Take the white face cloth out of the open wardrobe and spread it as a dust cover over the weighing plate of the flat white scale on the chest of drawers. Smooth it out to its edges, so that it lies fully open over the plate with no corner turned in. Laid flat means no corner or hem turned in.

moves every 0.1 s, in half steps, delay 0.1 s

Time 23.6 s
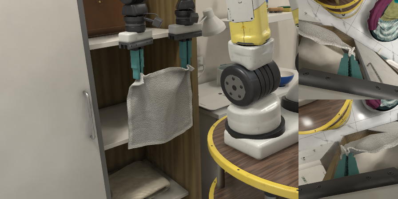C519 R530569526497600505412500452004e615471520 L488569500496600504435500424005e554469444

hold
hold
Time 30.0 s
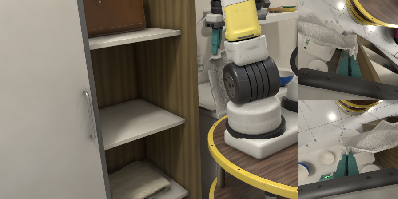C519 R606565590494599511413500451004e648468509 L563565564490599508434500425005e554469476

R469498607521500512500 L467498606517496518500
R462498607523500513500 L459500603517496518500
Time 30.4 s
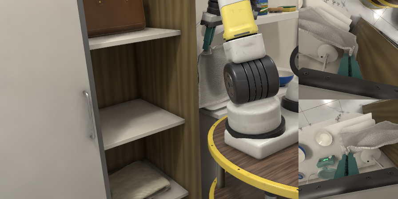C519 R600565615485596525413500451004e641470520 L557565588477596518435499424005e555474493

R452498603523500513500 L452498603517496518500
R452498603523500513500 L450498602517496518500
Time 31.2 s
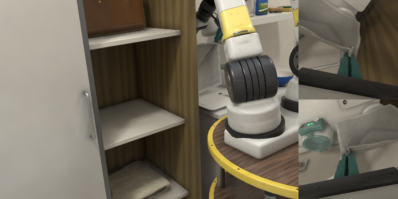C519 R585568654472582550413500451004e631477543 L541568627454582534440500420005e561487519

R540556423493500496500 L542554424494500494500
R547554416491502496500 L549552417494502494500
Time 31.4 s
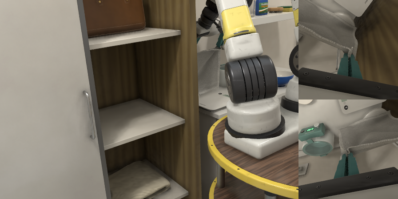C519 R588575649472582549413500451004e632476541 L544575622455583534439500420005e562486517

R548556419491502496500 L548556419494502491500
R545560422492500494500 L545562422494500491500
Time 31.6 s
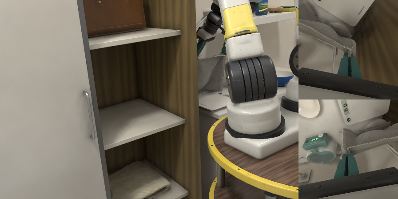C519 R593581640474584547413500452004e635475538 L550581613457584533439500421005e563483513

R543566425492500494500 L543566425493500493500
R540570430492500497500 L540570430494500494500
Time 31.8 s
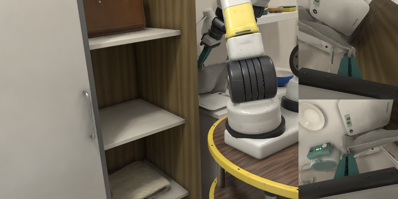C519 R598588631476586544413500452004e637474536 L555588604460586532438500421005e564482510

R535572437494500498500 L535572437496500495500
R533574445495500497500 L533574445496500495500
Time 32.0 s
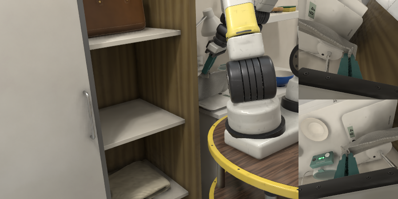C519 R603596624477588542412500452004e639474536 L560596597462588530438500421005e566481510

R529574450495500497500 L529574450496500495500e513514523
R526570455495500497500 L526570455496500495500e515518525
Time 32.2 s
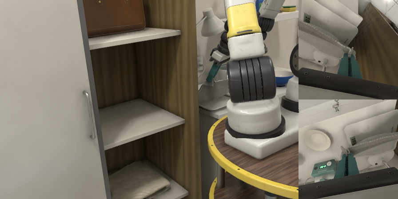C519 R606604618478589540413500452004e641475538 L563604591463589529438500421005e569482511

R522564460 L522564460496500495500
R519558465497500498500 L518558466
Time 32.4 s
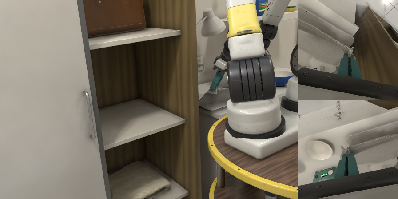C519 R609612613479590539412500452004e643477542 L566612586465590527438500421005e571484514

R517552471 L516554472499502497500
R513546477498500499500 L511546476
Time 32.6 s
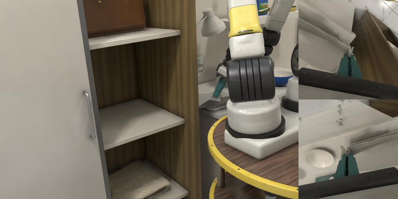C519 R611619609479590538413500452004e645480547 L569619582466590527438500421005e574486516

R509540480498500499500 L509540480498500499500
R508534484 L508534484
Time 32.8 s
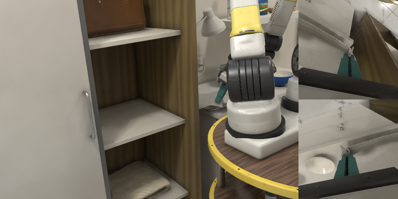C519 R613625607480591537413500451004e647483551 L570625580467591527437500422005e577488519

R506528487498500499500 L506528487498500499500
R503516492 L504516491
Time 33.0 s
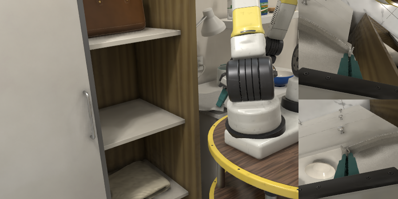C519 R614629605480591536413500452004e648485555 L571629578467591526438500422005e580490521

R501504496
hold
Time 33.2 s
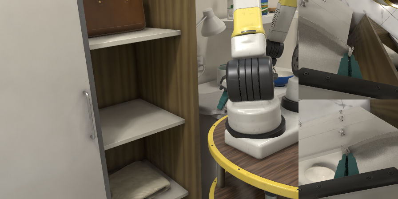C519 R614631604480591536413500451004e648486557 L571631578468591525438500422005e581491522

hold
hold
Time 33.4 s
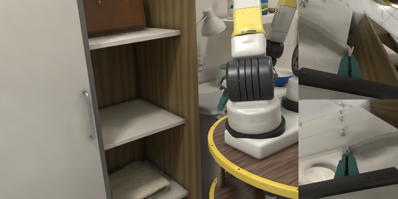C519 R614631604480591536413500451004e648486557 L572631578468591526438500422005e581491522

hold
R499498497 L497498498
R498498496
L498500496
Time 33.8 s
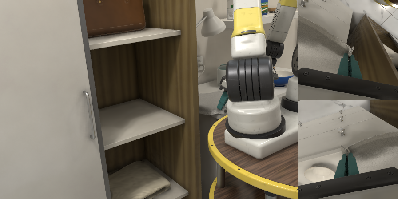C519 R614631604480591536413500452004e648486557 L571631578468591526438500422005e581491522

hold
hold
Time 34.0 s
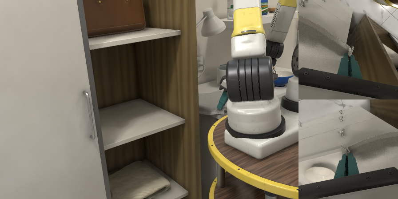C519 R614631604480591536413500452004e648486557 L571631578468591526437500422005e581491522

R504496501500500500540 L494498494500500500540
R509496504500500500540 L490498490500500500540
R511496505502500501540 L487496491500500500540
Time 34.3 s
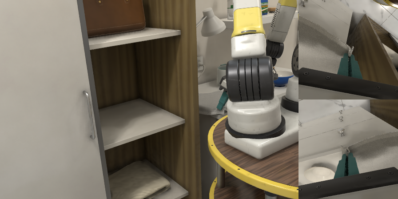C519 R615631604480591536413500451004e648486556 L571631577468591525437500422005e581490522

R511498505502500501540 L487496491500500500540
R513496506500502500540 L483498489500498500540
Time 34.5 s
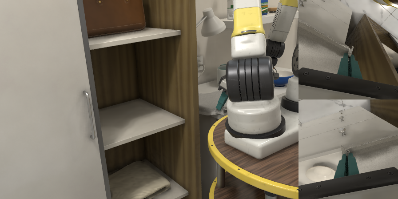C519 R616631605480591536413500451004e649486556 L570631577468591526437500422005e580490521

R509494504500500500528 L487494491500500500524
R506476502498500499500 L492478494500500500500
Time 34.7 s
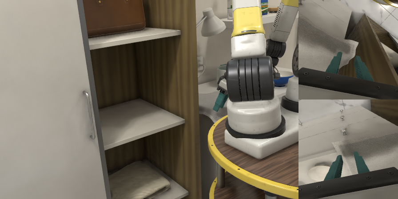C519 R617631606480591536412499452043e650487556 L568631576468591525438500422045e579489520

R502454501 L497456498499500497500
R495430504497500498500 L497428501498500496500
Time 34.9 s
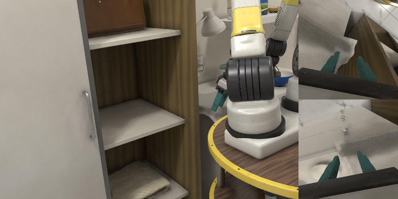C519 R618630606480591536412499452050e651485554 L567630575468591525437500422050e578488519

R492414512493500496500 L498410506496502495500
R488408521492498494500 L497402512494506494500
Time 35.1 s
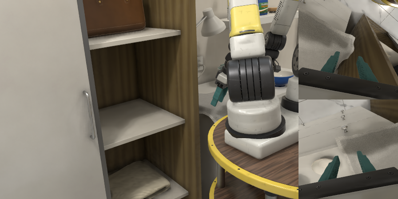C519 R618621607481592534412500452050e648480547 L567621576469592525437500422050e572484514

R485408533490498493500 L496398517491508492500
R484412542488498492500 L497400519491512489500
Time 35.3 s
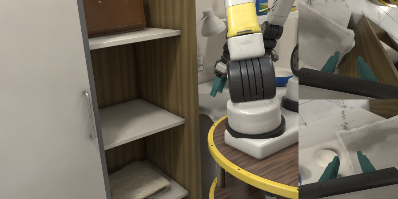C519 R616611610482593531413500451050e643476539 L567610577472593524436500423050e566480507

R483416546487498491500 L495402521491514489500
R483422546486498493500 L495404521490514490500
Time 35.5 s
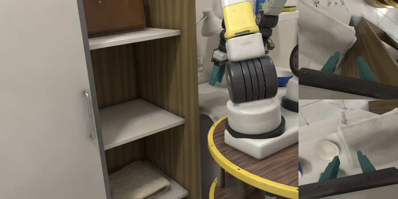C519 R614601615485595527413500451050e640474536 L566599579477595521433500426050e560477502

R482428544487498494500 L495412521490512490500
R485444533492498494500 L497432515491510492500
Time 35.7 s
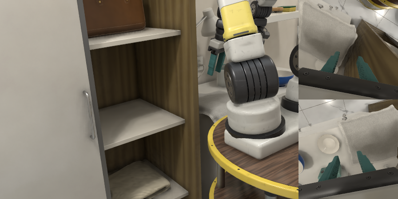C519 R613594619487596523413500450050e638474536 L566591581480596520430500429050e556476498

R488462521495500497500 L499454509494508494500
R494482508 L499476502
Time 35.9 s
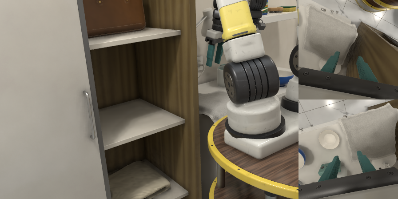C519 R611586624489598518414500449050e637475538 L565580584486598516426500433050e554475496

L498494499
R499498497500498500500
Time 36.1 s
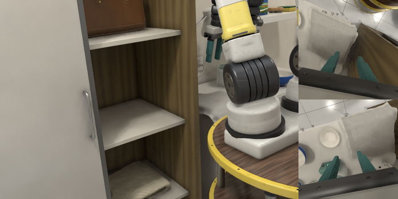C519 R610584626490598517414500450050e636475539 L565577585487598515425500434050e553475496

hold
hold
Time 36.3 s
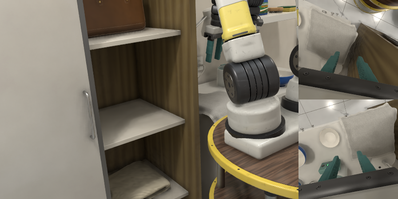C519 R610584626490598517414500449050e636475539 L565577585487598515425500434050e553475496

L499498497
R498500499500502500494
R490512508503502499500
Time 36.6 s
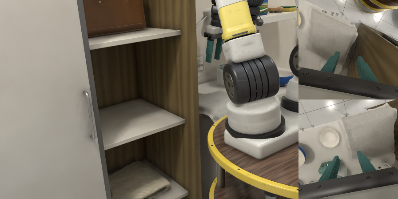C519 R610584626490598517414500449050e636475539 L565578585487598515425500434050e553475496

R479528517504502501500
R464546529503504502500
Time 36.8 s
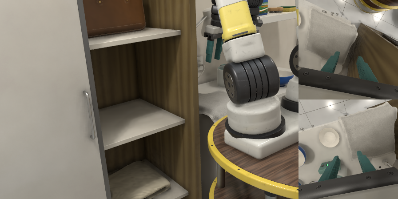C519 R609585627490598517413500450050e636476540 L565577585487598515425500434050e553475496

R453558538505506503500
R449564543508506503494
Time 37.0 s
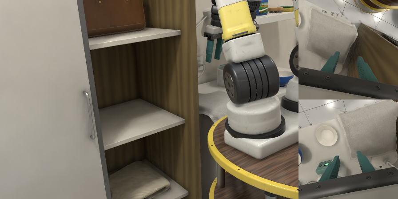C519 R606590630489598518413500451044e633478545 L565577585487598515425500434050e553475496

R449566543508508503500
R449568543507508504494
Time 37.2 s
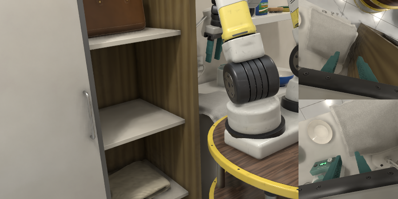C519 R600597635489597521412500453038e629481551 L565577585487598515425500434050e553475496

R452566542507506504500
R455566542508506503494
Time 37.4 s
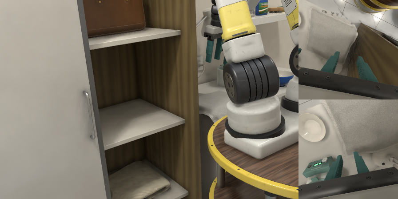C519 R594605640488597523410500456032e624486557 L565577585487598515425500434050e553475496

R458564541508504503500
R463564540508502503494
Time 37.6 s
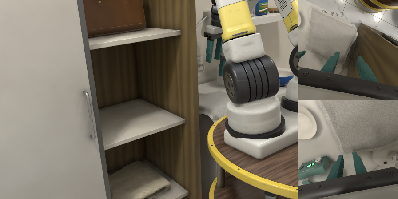C519 R589613645488596526409500458026e620491563 L565577585487598515425500434050e553475496

R470562538508502503500
R477556530506502502496
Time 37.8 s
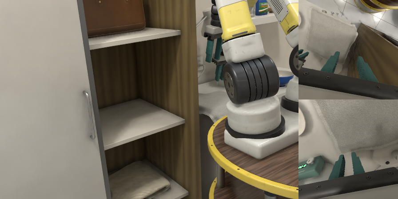C519 R585620650487595528409500459020e616497568 L565577585487598515425500434050e553475496

R483550525505500503500
R489544517
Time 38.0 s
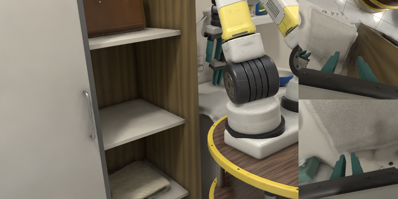C519 R582627654487595530409500459016e613502572 L565577585487598515425500434050e554475496

R494536508
R496530502
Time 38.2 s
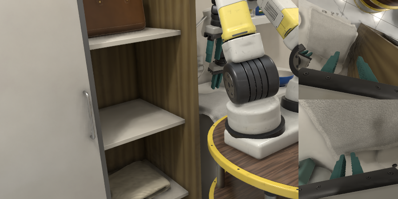C519 R581632656486594531409500459016e613507576 L565577585487598515425500434050e553475496

R497526501
R498514499
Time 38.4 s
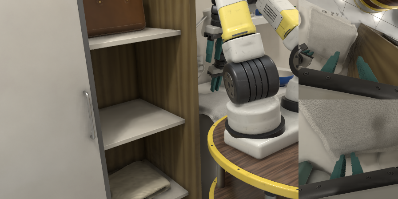C519 R580636657486594531409500459016e612509577 L565577585487598515425500434050e553475496

hold
hold
